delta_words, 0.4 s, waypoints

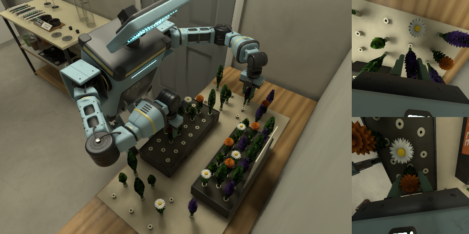R -34 856 670, -1 100 0, 80 0 -61, 41. L 375 858 933, 0 100 1, 79 0 -61, 32. Base. Camera 1014, -1 75 67, 100 1 0

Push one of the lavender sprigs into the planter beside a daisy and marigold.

R down 3 tipaway 0 open 13 L left 54 up 23 near 48 tipaway 0 close 2 B500500500
